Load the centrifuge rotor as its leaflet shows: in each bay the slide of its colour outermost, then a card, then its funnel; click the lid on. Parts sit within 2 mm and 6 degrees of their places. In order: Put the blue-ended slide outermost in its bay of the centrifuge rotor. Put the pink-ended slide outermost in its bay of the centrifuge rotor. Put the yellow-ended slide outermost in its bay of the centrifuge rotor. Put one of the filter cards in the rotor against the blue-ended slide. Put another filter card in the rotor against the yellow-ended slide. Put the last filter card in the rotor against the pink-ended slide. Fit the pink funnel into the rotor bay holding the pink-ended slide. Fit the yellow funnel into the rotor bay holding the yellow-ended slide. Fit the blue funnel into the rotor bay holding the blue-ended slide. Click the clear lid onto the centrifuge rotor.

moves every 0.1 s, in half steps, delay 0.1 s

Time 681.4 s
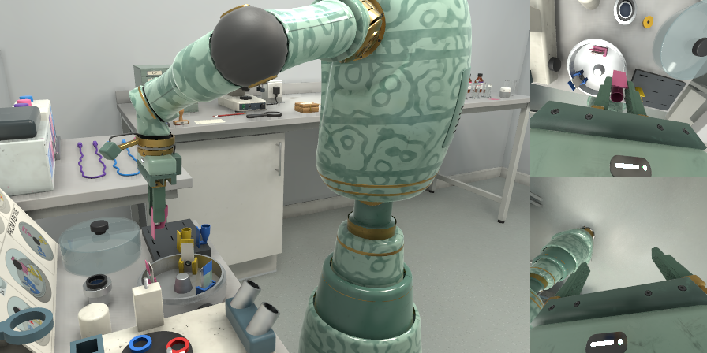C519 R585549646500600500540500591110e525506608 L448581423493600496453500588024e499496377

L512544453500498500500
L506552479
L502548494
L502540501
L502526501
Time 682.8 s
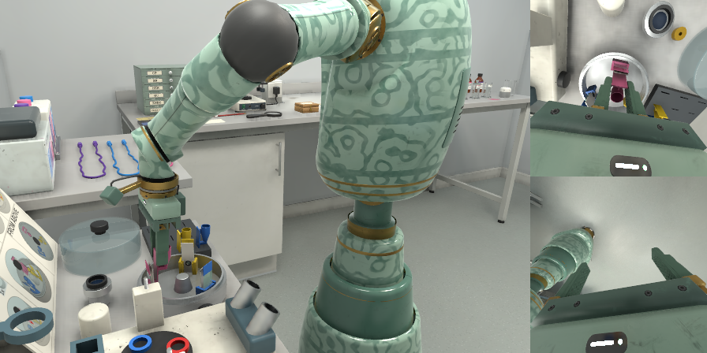C519 R585549646500600500540500591110e525506608 L451596415494600497452500587024e498500378

L496506499
L498506499
L501506498
L501506498
L500508500
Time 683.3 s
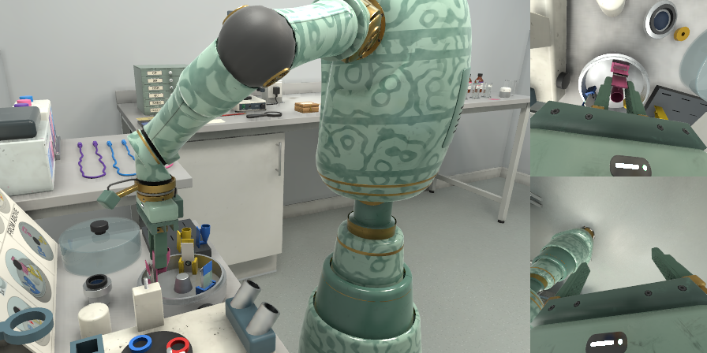C519 R585549646500600500540500591110e525506608 L450598415496600496452501587024e497502378

L500510500501500498500
L500510500501500496500
L500510500503500497500
L500510500
L500510500501500498500
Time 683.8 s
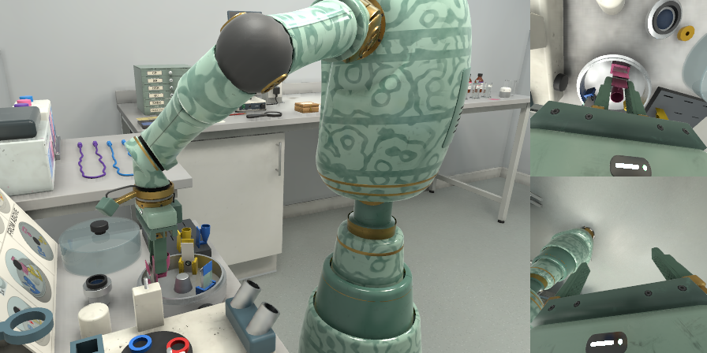C519 R585549646500600500540500591110e525506608 L450600415498600498451501587024e496504379

L501510498
L501510498
L500510500
L500510500
L500510500
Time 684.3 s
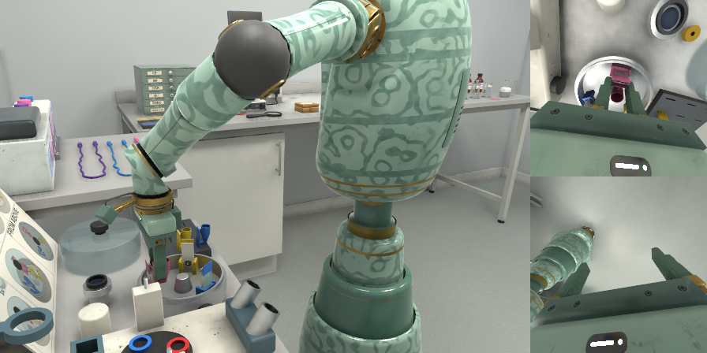C519 R585549646500600500541500591110e525506608 L450603415498600498452501588024e496506380

L500506500
L500504500
hold
hold
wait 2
L502500501500500500513
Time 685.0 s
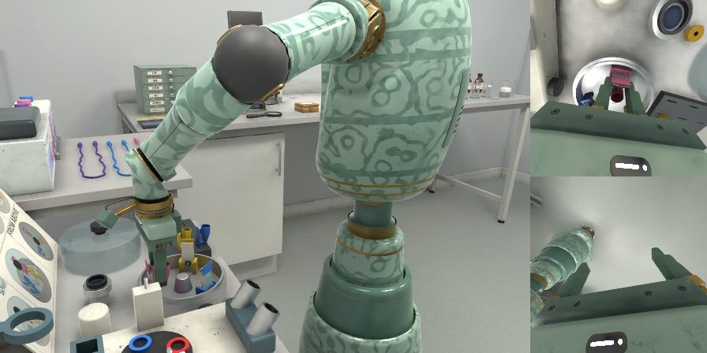C519 R585549646500600500541500591110e525506608 L450605415498600498452501587024e495507380

hold
L501500498
hold
L500490500
L500472500
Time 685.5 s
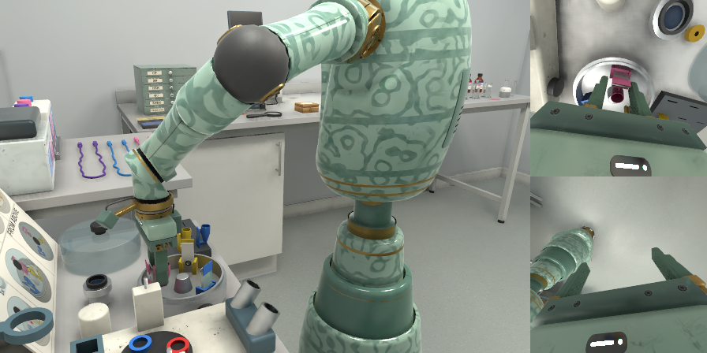C519 R585549646500600500540500591110e525506608 L450604415498600498452501587037e496506380

L500456500
L501442503
L501444524500502500500
L503460557
L504480586499504502500
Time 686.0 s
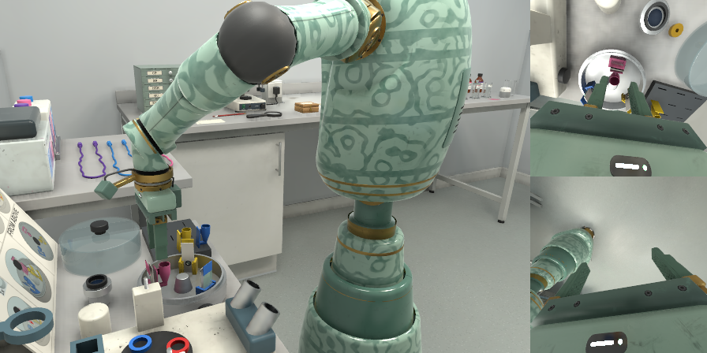C519 R586549646500600500541500591110e525506608 L450591421498600498452501588037e497501379

L505492599499506502500
L506498604499504502500
L505498605499504504500e456554545
L507508595499504504500
L505526579499504502500
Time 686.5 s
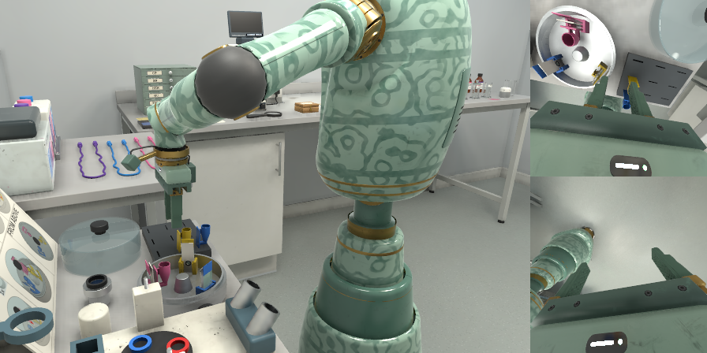C519 R585549646500600500540500591110e525506608 L451591448495600497456501590037e486516389

L504540553
L504540523
L503530503
L501514498
hold
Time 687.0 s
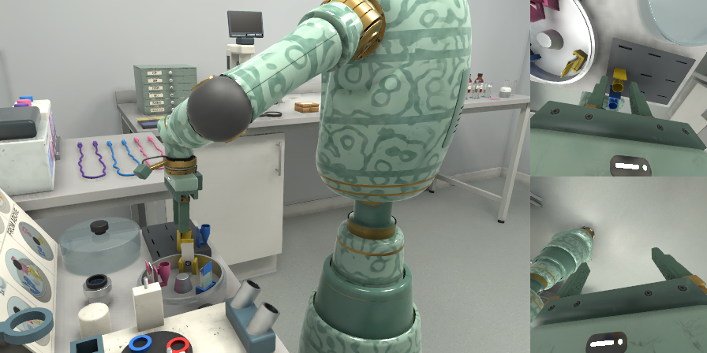C519 R585549646500600500540500591110e525506608 L452600455495600497457501590037e484523395

hold
hold
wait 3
L500506500499502502500
L502514501
L502524501499500502500
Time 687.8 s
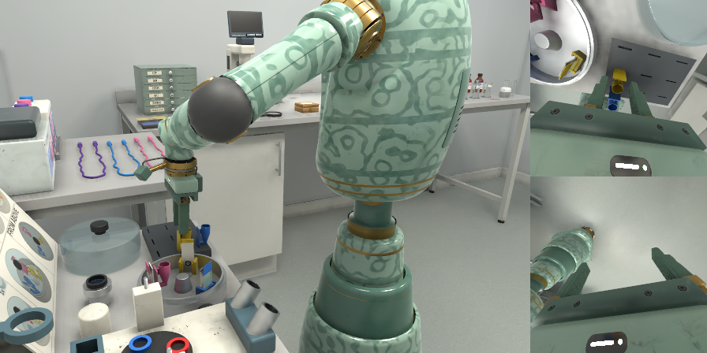C519 R585549646500600500541500591110e525506608 L452601455494600497457501591037e484524395

L500528500
L500524500
L500518500500500500484
L501510498
hold
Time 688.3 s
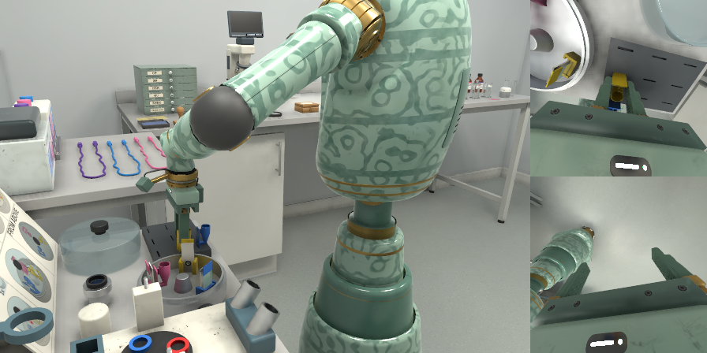C519 R585549646500600500541500591110e525506608 L452607455493600496457501590024e484527397

hold
L503500499
L503490499
L503474499
L500454500
L500438500
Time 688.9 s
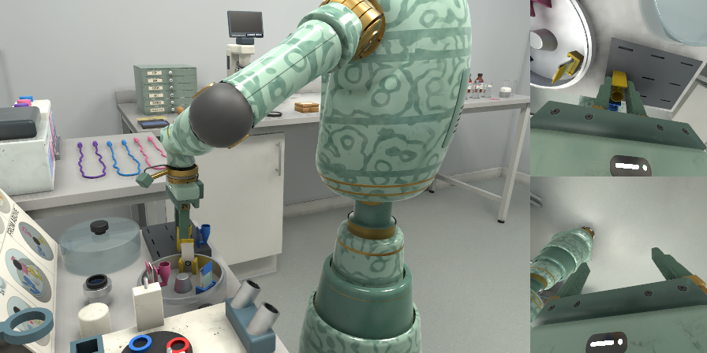C519 R585549646500600500540500591110e525506608 L452601455493600496457501590024e484524395

L499420497500504500500
L500412494500514500500
L506428479501548498500
L510450463501584498500
L513474456500602500500
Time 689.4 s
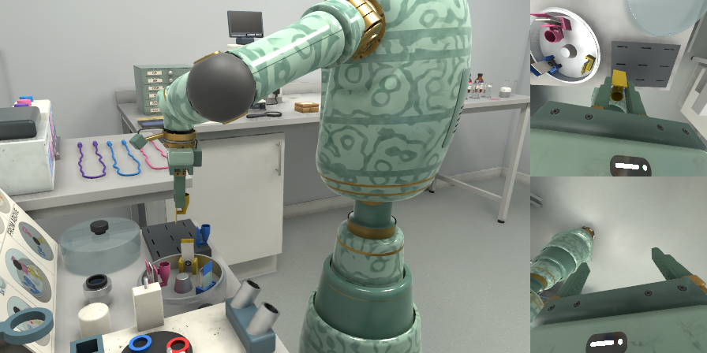C519 R585549646500600500540500591110e525506608 L453582451493600499492500600024e487512388

L514492454500606500500
L514500454498608499500
L513500456498608499500
L514500454498606499500
L514502454498606499500
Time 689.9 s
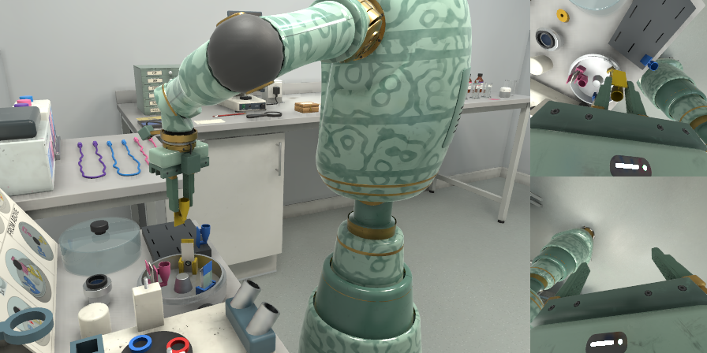C519 R585549646500600500541500591110e525506608 L457581438496600503580502560024e495501379

L513514456500600500500
L512530460500588500500
L508544475498556499500
L506554491498524499500
L503550499
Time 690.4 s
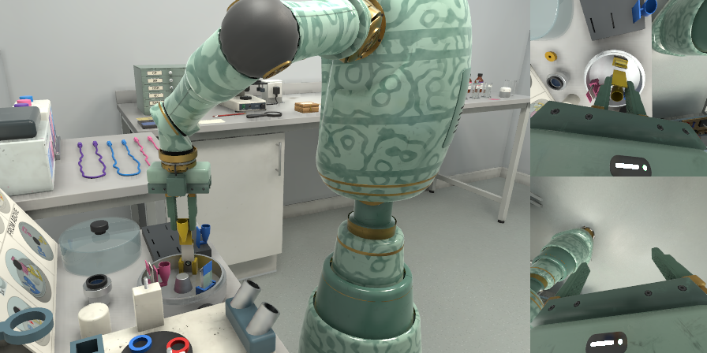C519 R585549646500600500541500591110e525506608 L460591430499600504600501499024e497500378

L500538500
L500520500
hold
hold
hold
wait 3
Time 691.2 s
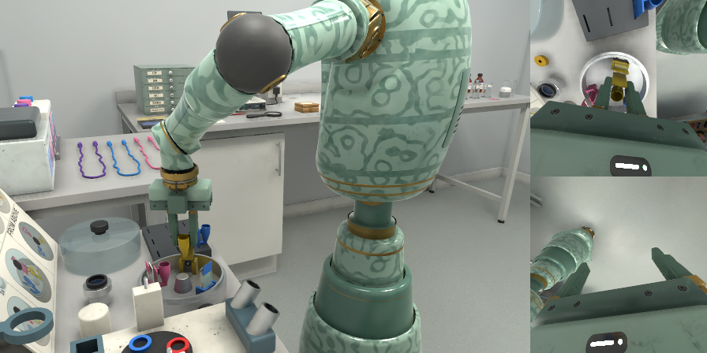C519 R585549646500600500541500591110e525506608 L459596430499600504600501499024e496503379

L500500500
L501502503499502502500
L501504503
L501506503
L500506500
L500506500
L502508501498500499500
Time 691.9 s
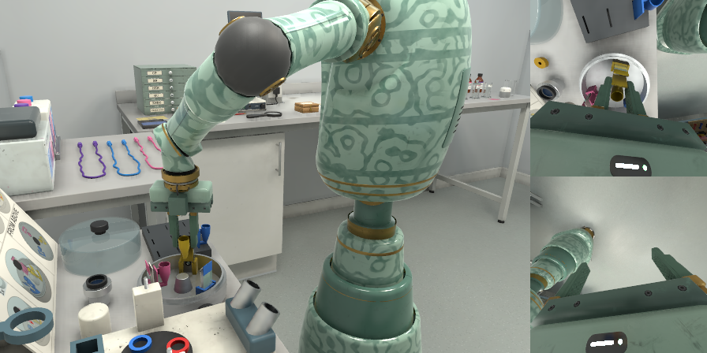C519 R585549646500600500540500591110e525506608 L459597431498600503600502498024e496505380

L502510501
L500510500497500501500
L500510500496500500500
L502510501
L502510501
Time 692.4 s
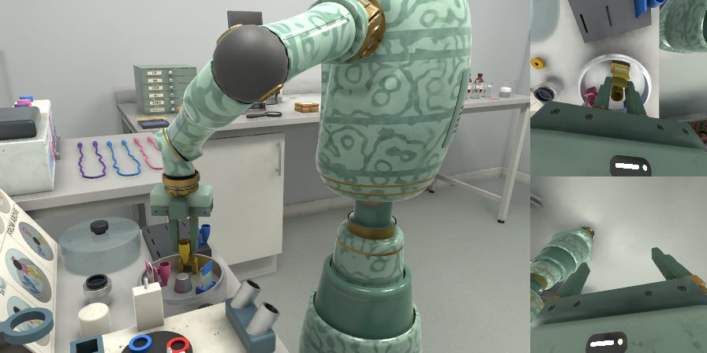C519 R585549646500600500541500591110e525506608 L459600431499600501600501498024e495507381

L502510501
L500510500
L500510500497500501500
L500510500
L500510500
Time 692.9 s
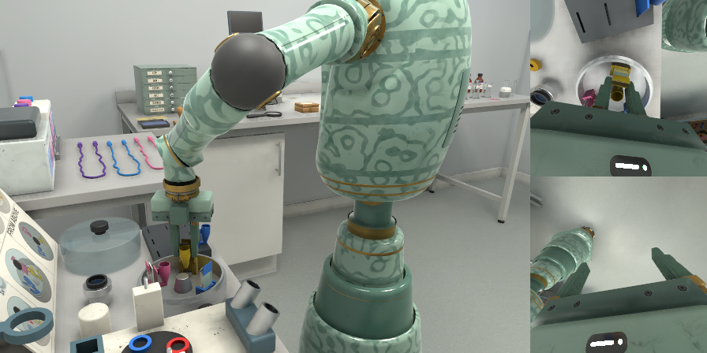C519 R585549646500600500541500591110e525506608 L459603431498600500600502498024e494510381

L500506500
L500504500
hold
hold
L500500500
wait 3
